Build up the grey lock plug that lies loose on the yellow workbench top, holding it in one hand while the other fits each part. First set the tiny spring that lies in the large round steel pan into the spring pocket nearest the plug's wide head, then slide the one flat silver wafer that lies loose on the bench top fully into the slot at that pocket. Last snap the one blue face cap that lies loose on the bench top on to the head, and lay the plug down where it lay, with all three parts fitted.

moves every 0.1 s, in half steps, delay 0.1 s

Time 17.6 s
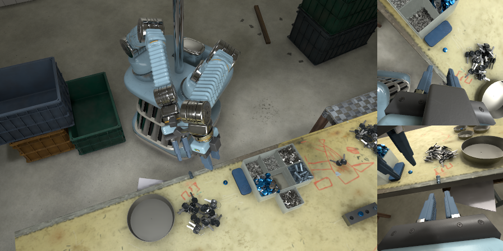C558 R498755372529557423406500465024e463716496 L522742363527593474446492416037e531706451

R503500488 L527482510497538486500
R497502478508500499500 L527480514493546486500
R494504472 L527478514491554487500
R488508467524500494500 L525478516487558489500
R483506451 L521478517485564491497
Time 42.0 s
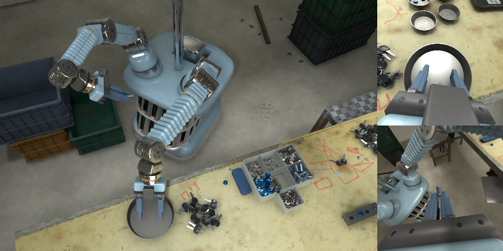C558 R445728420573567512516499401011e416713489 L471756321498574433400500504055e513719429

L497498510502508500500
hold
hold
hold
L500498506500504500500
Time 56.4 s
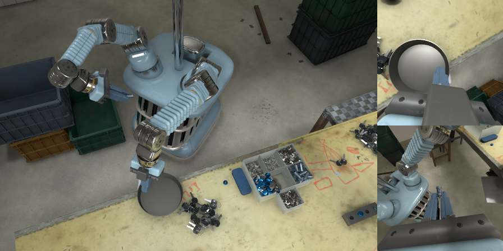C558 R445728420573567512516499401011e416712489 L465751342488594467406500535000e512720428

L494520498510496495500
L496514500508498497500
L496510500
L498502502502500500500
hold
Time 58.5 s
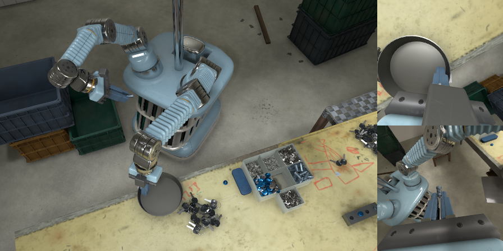C558 R445728420573567512516499401011e416712489 L465757343491597476406500535000e505727423

L507498510504512498500
L507498510504512498500
L509498511504510498500
L507498510502510498500
L507498510502510500500
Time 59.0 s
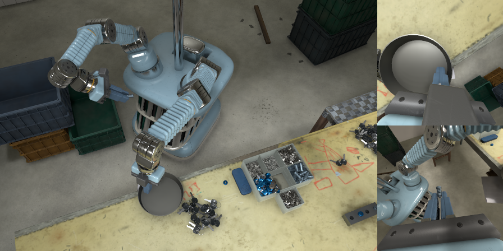C558 R445728420573567512516499401011e416712489 L467757344491598480410501543000e506727423

L507498510502512500500
L507498510504510500500
L507498510504508498500
hold
hold
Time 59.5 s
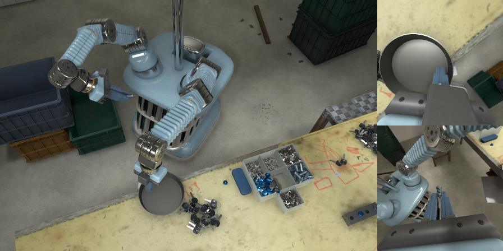C558 R445728420573567512516499401011e416712489 L468757346490598483414500551000e508727423

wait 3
L500496502
L500494502498496500510
L500490502498486500508
L502488502498478500500
L500490502500470500500
L500494502500464500500
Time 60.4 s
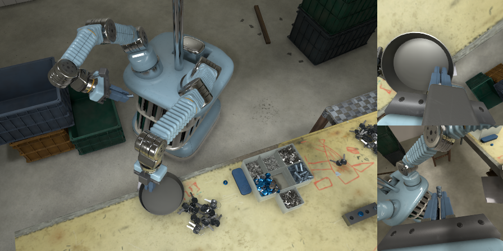C558 R445728420573567512516499401011e416712489 L469756346492598482410500544006e507726424

L498496504500460500500
L498498504500460500500
L500496504500460500500
L498498504500460500500
L500496504500460500500
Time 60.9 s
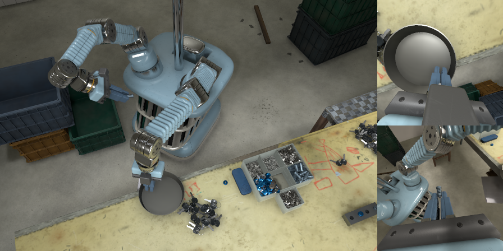C558 R445728420573567512516499401011e416712489 L469756346498598481401500514006e504727424

L498496504500460500500
L500496504500460500500
L500498504500462500500
L500498506500464500500
L500500506500466500500
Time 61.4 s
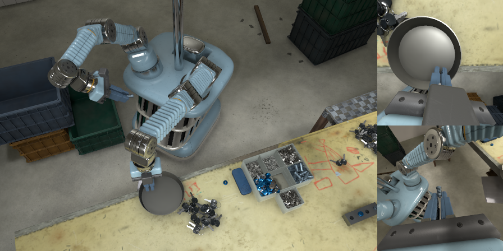C558 R445728420573567512516499401011e416712489 L469756346504598481402500480006e497731423

L501500508500474500500
L501500508500484500500e496504500
Le506496502
hold
hold
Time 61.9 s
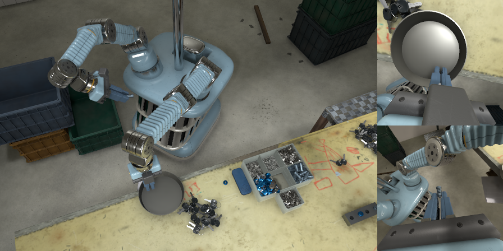C558 R445728420573567512516499401011e416712489 L469756347507598482407500462006e494733423

hold
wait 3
L498500502500500498500
L498502502e498506500
L498502502e504500500
Le510496499
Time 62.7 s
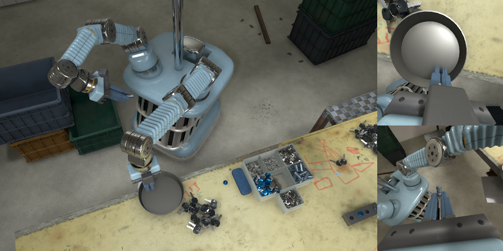C558 R445728420573567512516499401011e416712489 L468757346508598482407501462006e493734423

L500498504e502500500
Le500502500
Le498504502
hold
hold
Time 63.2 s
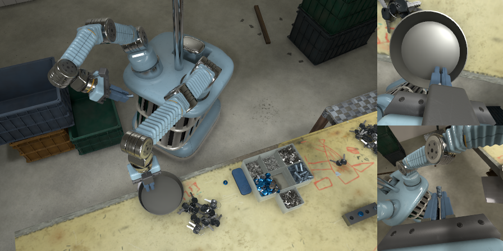C558 R445728420573567512516499401011e416712489 L468757346508598482407501462006e494733423

hold
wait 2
L502494504498494500500
L502492504496488498504
L504492506494478498500
L503494508494470498500
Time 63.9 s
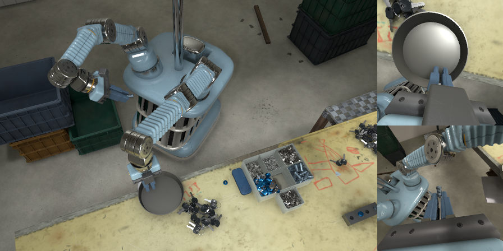C558 R445728420573567512516499401011e416712489 L469757346509598481409500458010e494732423

L504494508494464498500
L501496508494464498500
L501498508494466498500
L503498510494470498500
L501500508498480500500
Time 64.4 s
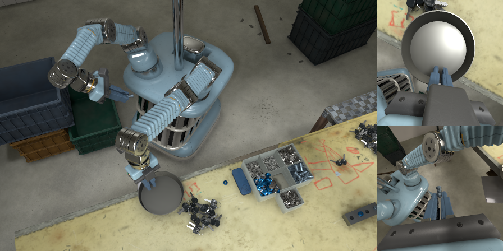C558 R445728420573567512516499401011e416712489 L469756347516597480425499434010e494730425

L500502506
L500502504500498500500
L500500504
L500500504
hold
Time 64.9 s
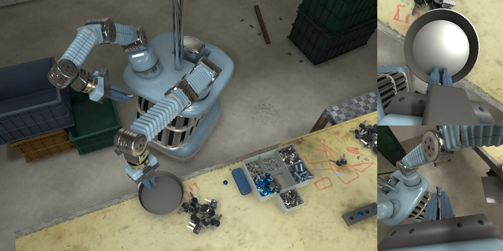C558 R445728420573567512516499401011e416712489 L469757348517596480430498429010e495729425

hold
hold
hold
L500498502500500500497
hold
hold
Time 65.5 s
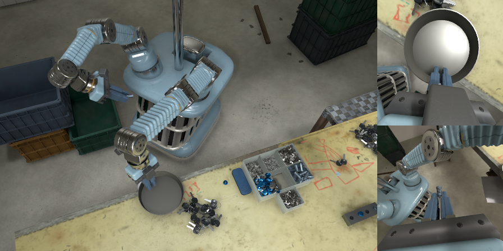C558 R445728420573567512516499401011e416712489 L469757348517597480430498429004e495729425

L500498502500500500497
hold
hold
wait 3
L500500504
hold
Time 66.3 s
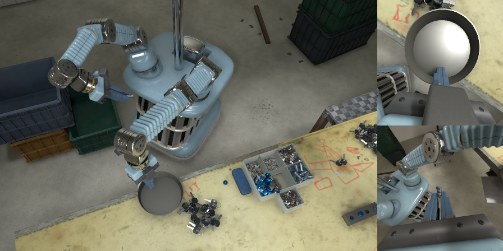C558 R445728420573567512516499401011e416712489 L469757348517597481430498429000e494730425

hold
hold
L502498502
L504494502500502500510
L508490497500506500508
L510486495500514500500
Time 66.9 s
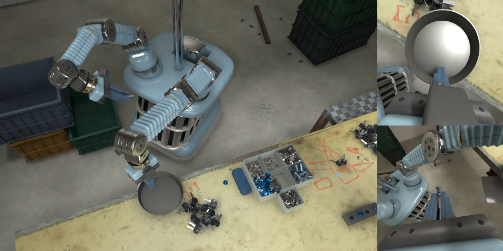C558 R445728420573567512516499401011e416712489 L469757348517597481429498430000e495730425

L513486491500524500500
L517488487500532500500
L521490485500538500500
L519492483502540500500
L519490485502540500500
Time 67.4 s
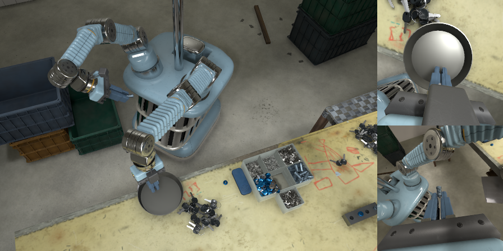C558 R445728420573567512516499401011e416712489 L473755344512597478415499448006e497730424

L517494485502538498500e491530489
L517494489500534498500e507510492
L514496493500526500500e506508494
L510494499500516500500e498508496
L504494502500508500500e488514497
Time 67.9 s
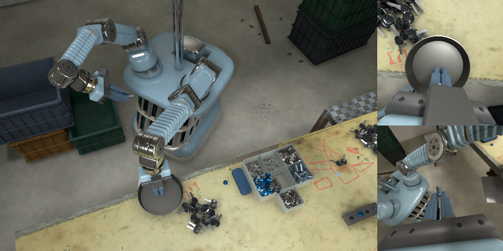C558 R445728420573567512516499401011e416712489 L477754341506597476404500474006e498733422

Le488512497
hold
hold
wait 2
L502496504500504498511
L502494502498512498500e516486499
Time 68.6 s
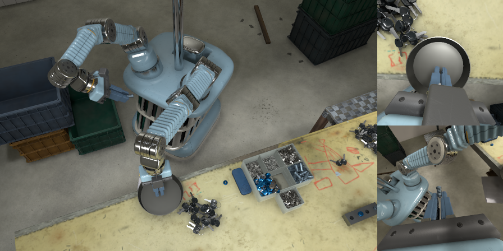C558 R445728420573567512516499401011e416712489 L477754341506597476403500476006e496735421

L502490502498522496500e543468509
L502488506496532496500e559452510
L504486508496538494500e559456514
L504488508496540494500
L504488508496542494500
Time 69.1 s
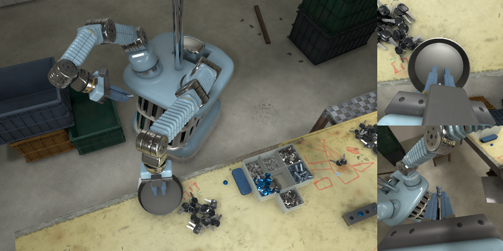C558 R445728420573567512516499401011e416712489 L478752341504596473400503495017e506727424

L503488508496542494500
L504488508498542494500
L503488508498540494500
L503486508496542494500
L503486508496542494500
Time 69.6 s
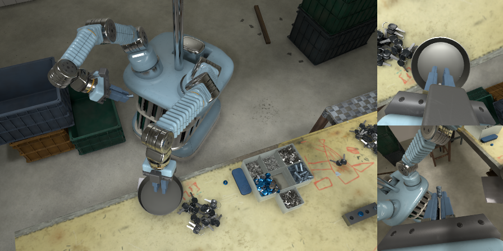C558 R445728420573567512516499401011e416712489 L479750342499595470405508529017e514721426

L503486508496540494500
L503490508498540494500
L505490512498540494500
L507492512496542494500
L507494514496542494500
